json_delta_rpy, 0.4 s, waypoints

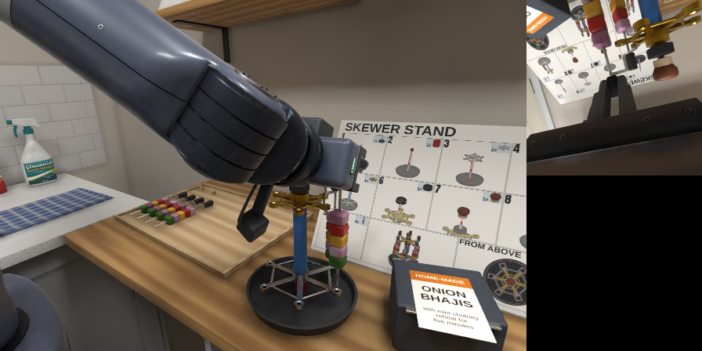R 461 -330 1147, 91 3 -42, -4 100 0, 13. Base. Camera 103 -505 1272, 72 63 -30, 64 -76 -5

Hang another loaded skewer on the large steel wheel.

{"arm": {"position": {"x": 0.0, "y": 0.0, "z": -4.3}, "rotation": {"roll": 0.0, "pitch": 0.0, "yaw": -0.5}, "grip": 0.06}, "base": {"forward": 0.1, "left": 0.2, "turn_left": 0.0}}
